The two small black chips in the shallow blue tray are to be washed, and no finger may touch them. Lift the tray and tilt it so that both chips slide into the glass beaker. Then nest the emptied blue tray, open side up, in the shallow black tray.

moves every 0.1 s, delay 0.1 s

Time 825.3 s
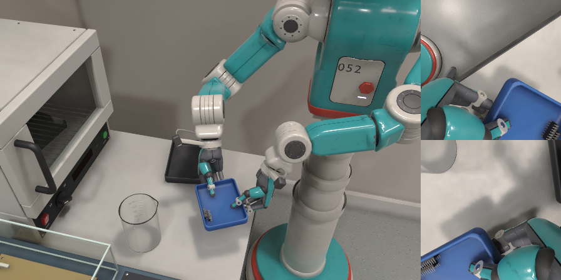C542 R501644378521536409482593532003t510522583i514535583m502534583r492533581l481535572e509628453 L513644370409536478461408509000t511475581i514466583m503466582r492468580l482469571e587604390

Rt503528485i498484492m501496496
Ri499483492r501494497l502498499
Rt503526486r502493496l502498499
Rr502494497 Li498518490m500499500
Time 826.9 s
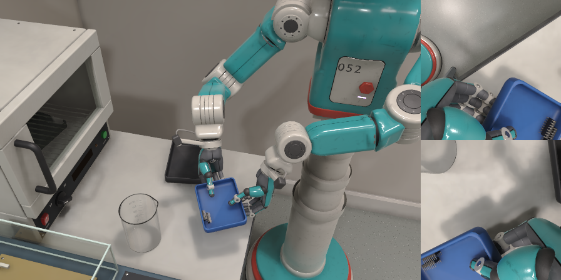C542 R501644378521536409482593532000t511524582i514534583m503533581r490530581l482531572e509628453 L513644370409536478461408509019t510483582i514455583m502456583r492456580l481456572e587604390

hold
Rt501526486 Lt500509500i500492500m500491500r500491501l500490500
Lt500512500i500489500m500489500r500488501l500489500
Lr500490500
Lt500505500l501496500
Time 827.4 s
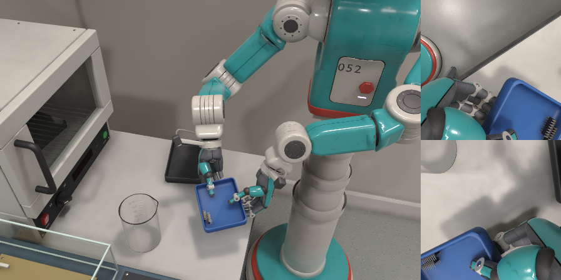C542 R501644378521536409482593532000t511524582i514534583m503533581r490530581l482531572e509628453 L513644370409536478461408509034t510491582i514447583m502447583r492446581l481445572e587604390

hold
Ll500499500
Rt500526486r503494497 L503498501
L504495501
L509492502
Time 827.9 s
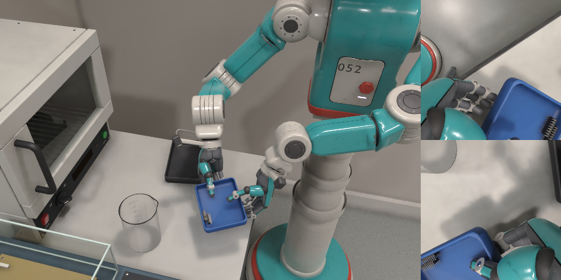C542 R501644378521536409482593532000t510524582i514534583m503533581r491530581l482531572e509628453 L513643370409536478461408509040t510494582i514444583m503444583r492444580l482443572e587603390

L521493505
L533494507500500500500
L542495507500501500500
L547495507500503500500
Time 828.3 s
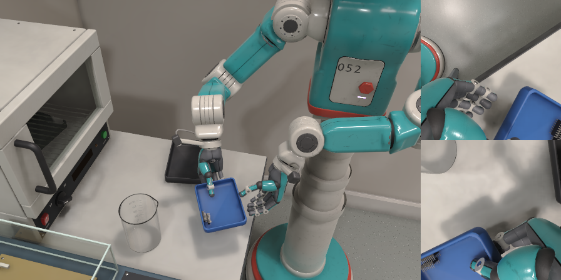C542 R501644378521536409482593532000t510524582i514534583m503533581r493530581l482531573e509628453 L523641372410536478461408509040t510494582i514444583m503444583r492444580l482443572e600603383

L549495506500506500500
L548496504500508500500
L548498501500510500500
L548500498500511500500
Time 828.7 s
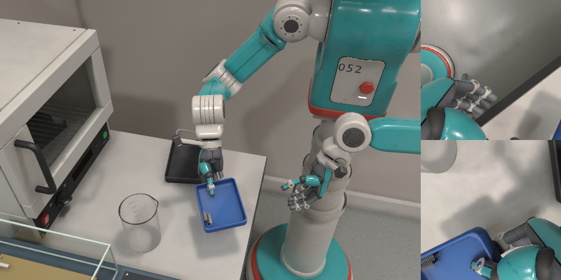C542 R501644378521536409481593532000t510524582i514534583m503533581r493530581l482531573e509628453 L543639373408536486462408512040t510494582i514444583m503444583r492444580l482443572e621601380

L548501496500511500500
L545501494500509500500
L537502494500505500500
L525502496
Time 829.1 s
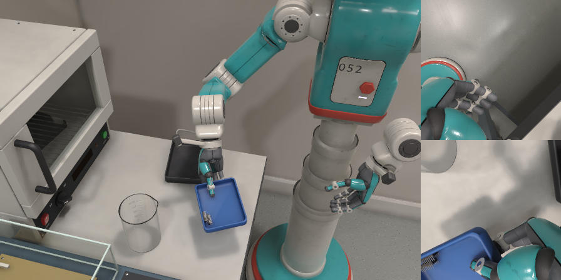C542 R501644378521536409481593532000t510524582i514534583m503533581r493530581l482531573e509628453 L562640371407536499464408518040t510494582i514444583m503444583r492444580l482443572e639598383

L512501498500501500500
L504500500
hold
Rt500525487m500499500r501494495l501499499
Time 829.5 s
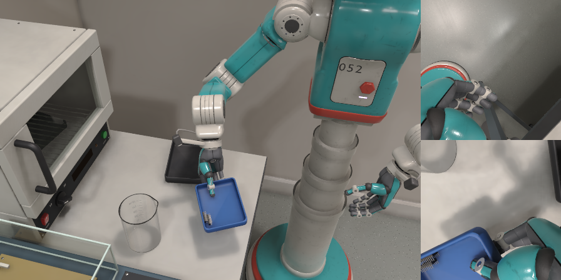C542 R501644378521536409481593532000t510524582i514534583m503533581r493530581l482531573e509628453 L566641371407536500464408518040t510494582i514444583m503444583r492444580l482443572e642598384

hold
hold
Rm500498499r499496497 L500500501
hold
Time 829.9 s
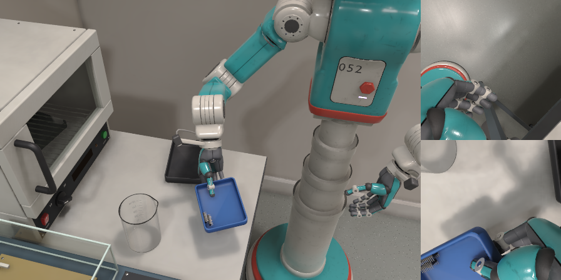C542 R501644378521536409481593532000t510524582i514534583m503533582r494531580l482531572e509628453 L566641371407536500464408518040t510494582i514444583m503444583r492444580l482443572e642598384

hold
R501495502499499502500
R501490503500498505500
R500484504500498508500
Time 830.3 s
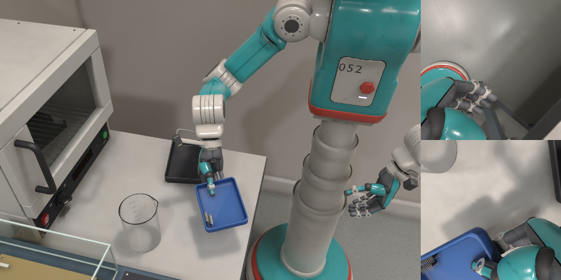C542 R501643379521536409479593532000t510524582i514534583m503533582r492531580l481531572e508628454 L566641371407536500464408518040t510494582i514444583m503444583r492444580l482443572e642598384

R498480504501497510500
R496479505501497511500
R495480505501497511500
R494482504500497511500
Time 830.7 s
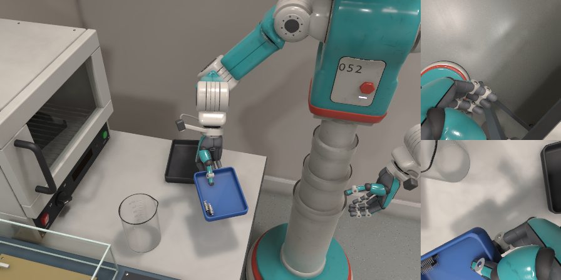C542 R500635380519540410465588532000t510524582i514534583m503533582r492531580l481531572e504624454 L566641371407536500464408518040t510494582i514444583m503444583r492444580l482443572e642598384

R492483504500497511500
R490483504500497511500
R489484504501498511500
R488486503501498511500
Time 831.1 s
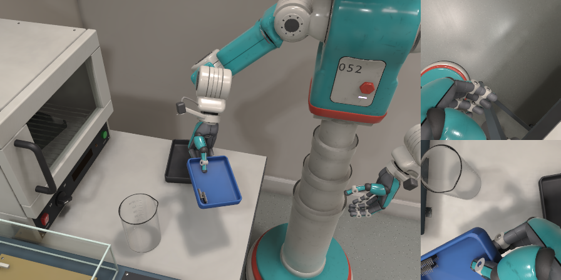C542 R496628381516543411450581530000t510524582i514534583m503533582r492531580l481531572e501620454 L566641371407536500464408518040t510494582i514444583m503444583r492444580l482443572e642598384

R487486503501498511500
R486487503502498511500
R485487503503498511500
R484488502504498511500
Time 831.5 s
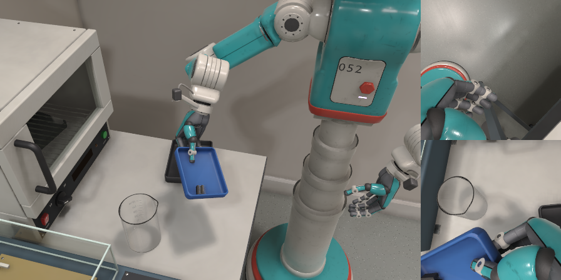C542 R489623382512548413437571531000t510524582i514534583m503533582r492531580l481531572e498615454 L566641371407536500464408518040t510494582i514444583m503444583r492444580l482443572e642598384

R483488502504498511500
R483489501504498511500
R483490501504498510500
R482491501503498510500
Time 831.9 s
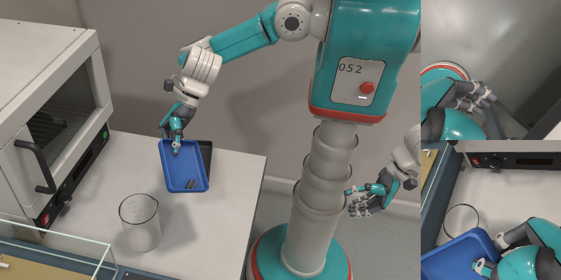C542 R482619382506555416425558533000t510524582i514534583m503533582r492531580l481531572e495610453 L566641371407536500464408518040t510494582i514444583m503444583r492444580l482443572e642598384

R482492501503498511500e494487499
R482493500504498511500
R483493499504498511500
R483494499503498511500
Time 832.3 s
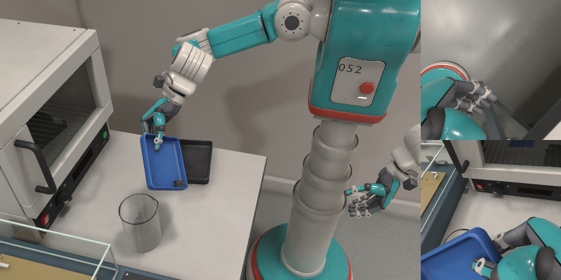C542 R473616382500560420416544533000t510524582i514534583m503533582r492531580l481531572e493606453 L566641371407536500464408518040t510494582i514444583m503444583r492444580l482443572e642598384

R483495499503498511500m500497498r501496498l502498499
R483495498503498511500
R484496498503498511500
R485497497503499511500
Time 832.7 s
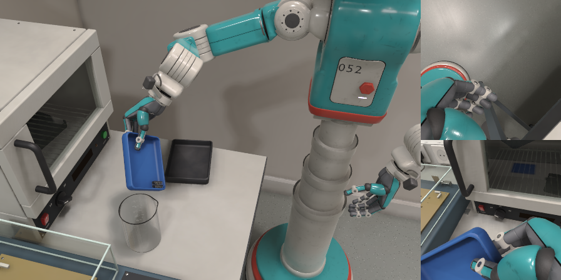C542 R465614380492563422410529532000t510524582i514534583m503533582r492531580l482531572e492604452 L566641371407536500464408518040t510494582i514444583m503444583r492444580l482443572e642598384

R486497496503499511500
R487498496503498511500
R488499496502498511500
R491499496502498509500
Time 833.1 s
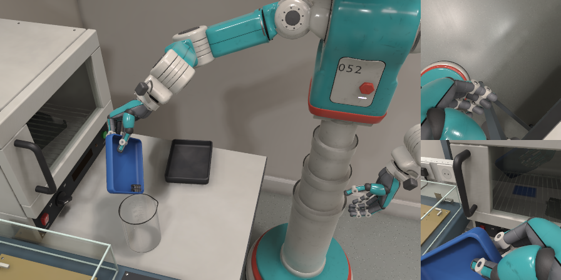C542 R458613378484564425406512531000t510524582i514534583m503533582r492531580l482531572e492604449 L566641371407536500464408518040t510494582i514444583m503444583r492444580l482443572e642598384

R495498497501499506500
hold
R501499501500500501500
hold
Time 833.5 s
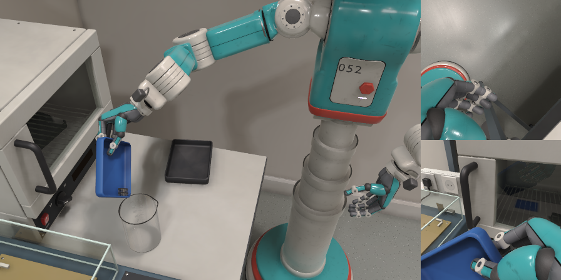C542 R456613377480564426405505530000t510524582i514534583m503533582r492531580l482531572e493604448 L566641371407536500464408518040t510494582i514444583m503444583r492444580l482443572e642598384

hold
R504499501501500503500
R507499501501501506500
R509499501502502509500
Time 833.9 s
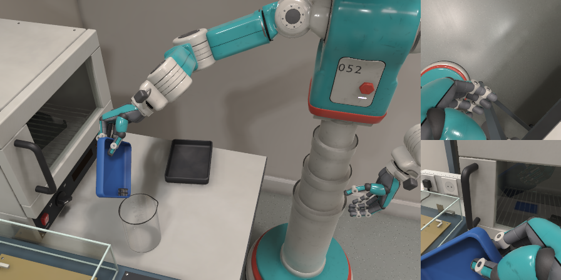C542 R457613377477564427405500530000t510524582i514534583m503533582r492531580l482531572e493605448 L566641371407536500464408518040t510494582i514444583m503444583r492444580l482443572e642598384

R511499500502503511500
R512499500502503512500l501499499
R512500500503503512500
R512501499504503511500
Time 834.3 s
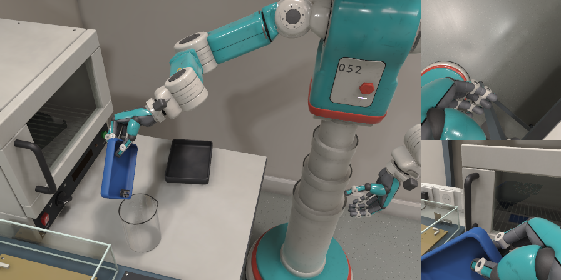C542 R461613376464562430407483534000t510524582i514534583m503533582r492531580l482531572e494607447 L566641371407536500464408518040t510494582i514444583m503444583r492444580l482443572e642598384

R513501499503503511500
R512501499503502512500
R512501498504502512500
R511502498504502511500
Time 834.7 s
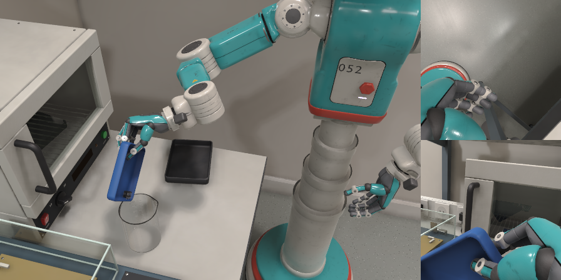C542 R465614375451558435413466536000t510524582i514534583m503533582r492531580l481531572e495610444 L566641371407536500464408518040t510494582i514444583m503444583r492444580l482443572e642598384

R511502498504502511500
R511502498504502512500
R511503498504502512500
R511502498504502512500
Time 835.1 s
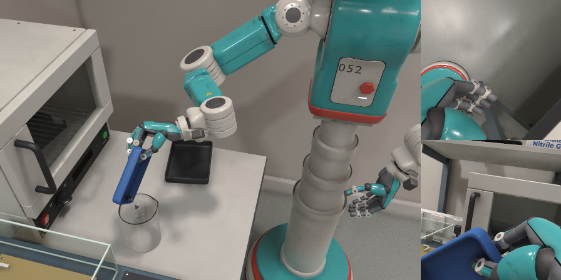C542 R469615374440552440421450536000t510524582i514534583m503533582r492531580l481531572e498614441 L566641371407536500464408518040t510494582i514444583m503444583r492444580l482443572e642598384

R511502497504502511500e505504490
R511502497504502511500
R511501497504502511500
R510502498504502511500
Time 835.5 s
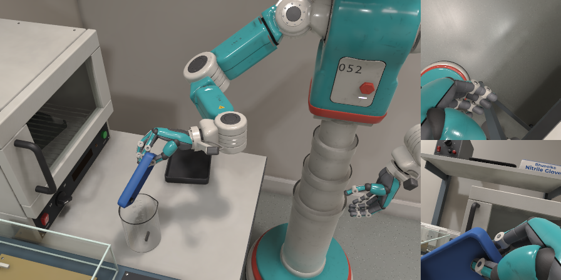C542 R473616373430545445432436534000t510524582i514534583m503533582r492531580l481531572e500615438 L566641371407536500464408518040t510494582i514444583m503444583r492444580l482443572e642598384

R510502498504502511500
R508502498504502509500
R506501498503501507500
hold
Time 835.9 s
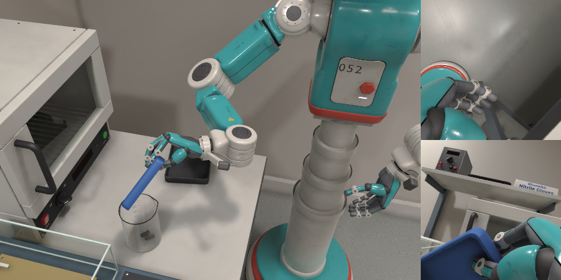C542 R476617371423538449442425532000t510524582i514534583m503533582r492531580l481531572e502617435 L566641370407536500464408518040t510494582i514444583m503444583r492444580l482443572e642598384

Ri498483491r501497499l500499500
hold
hold
hold
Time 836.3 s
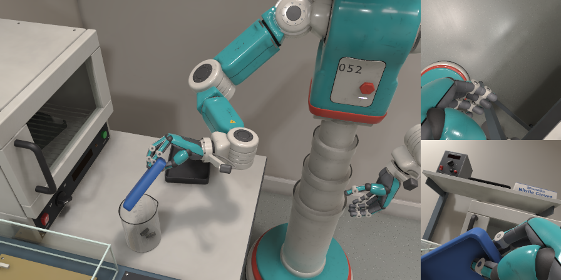C542 R476617371423538449442425532000t510524582i514534583m503533582r492532581l481532572e502617435 L566641371407536500464408518040t510494582i514444583m503444583r492444580l482443572e642598384

R498497507498501497500
R495495514497502493500t500524488i498484492r501496498l501498499
R492494522495503489500
R491494527493503485500
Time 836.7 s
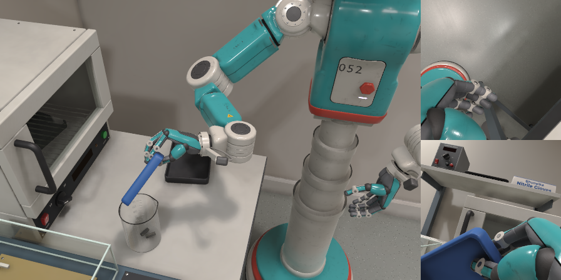C542 R474616376425543449436432536000t510524582i514534583m503533582r492531580l481531572e500616439 L566641370407536500464408518040t510494582i514444583m503444583r492444580l482443572e642598384

R491494529492504484500
R492496530492504484500e489486521
R494498530492504484500
R496499531492504484500
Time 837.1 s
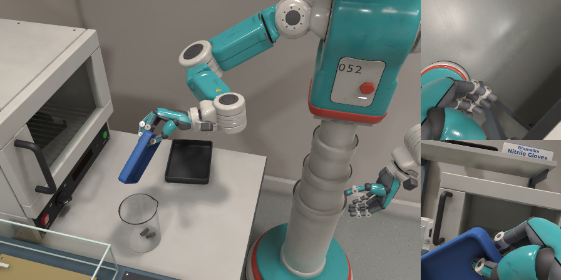C542 R470615388434554447425454547000t510524582i514534583m503533582r493531580l481531572e495610449 L566641371407536500464408518040t510494582i514444583m503444583r492444580l482443572e642598384

R498501531491504484500
R499503530491504484500
R501505528492504485500e498484525
R502506527492504486500e506504526
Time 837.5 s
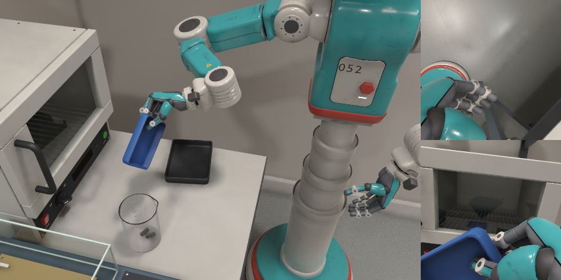C542 R470617400445561443420478555000t510524582i514534583m503533582r493531580l481531572e492602460 L566641371407536500464408518040t510494582i514444583m503444583r492444580l482443572e642598384

R502507529492504485500
R503507531492505485500
R504508530491505486500
R505510529491505486500
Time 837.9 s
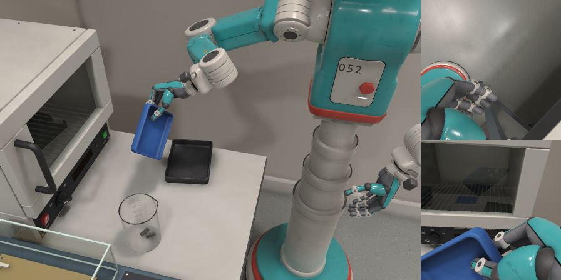C542 R471620412455565439421503562000t510524582i514534583m503533582r493531580l481531572e500612472 L566641371407536500464408518040t510494582i514444583m503444583r492444580l482443572e642598384

R507512527491505485500e523516521
R508513526491505485500e522510521
R509514525491505485500e524510519
R509515524491505485500e526512516
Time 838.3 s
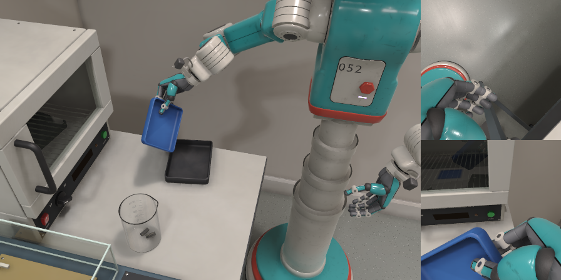C542 R474626422465565433429528565000t510524582i514534583m503533582r493531580l481531572e511618481 L566641371407536500464408518040t510494582i514444583m503444583r492444580l482443572e642598384

R510516522491505485500e527511514
R511516521491505485500e527510512
R511516520491505485500e526508510
R511517518490505485500e524507508
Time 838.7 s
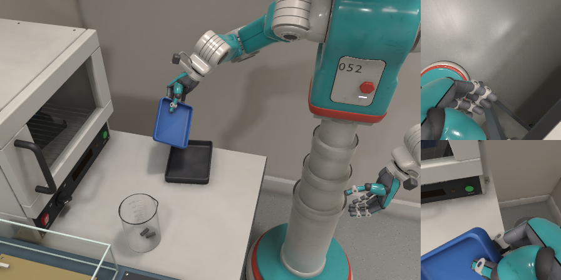C542 R479633431474563427443551564000t510524582i514534583m503533582r493531580l481531572e523622487 L566641371407536500464408518040t510494582i514444583m503444583r492444580l482443572e642598384

R511518516490504485500t501523488i498483491l502499499 Le498496498
R510518514491504485500
R510518512491505484500
R510518510491505484500
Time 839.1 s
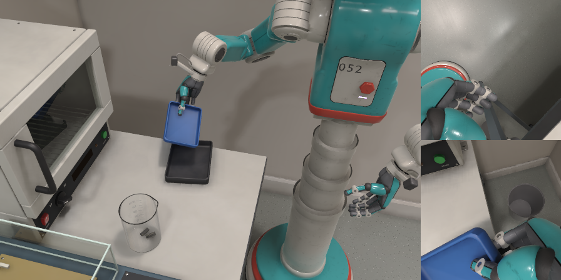C542 R483641437482557420461571559000t510524582i514534583m503533582r493531580l482532572e532624489 L566641371407536500464408518040t510494582i514444583m503444583r492444580l482443572e641597384

R510518507491504485500
R510517504492504485500l500499500
R508514501494504487500
R505510499496503491500
